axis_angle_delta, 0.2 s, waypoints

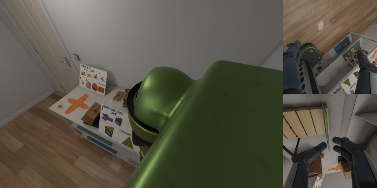R 266 -614 992, 36 15 -92, -4 99 14, 13, tips 0 -16 145, 12 15 146, -12 15 147. L 370 592 1026, 38 -33 -86, 70 -51 50, 126, tips 0 75 145, 12 -74 147, -12 -74 147. Base. Head -67 46. Camera 64 -73 1816, 28 -64 -72, -92 -40 0

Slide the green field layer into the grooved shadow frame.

right position: 0.1 -0.1 -0.4; rotation: 0.61 0.36 0.70 0.7; gripper: 1.3; thumb: 0.0 0.0 -0.1; index: 0.0 0.0 0.0; middle: 0.0 0.0 0.0
left position: 0.0 0.0 0.0; thumb: 0.0 0.0 0.0
base: 0.0 0.0 0.0
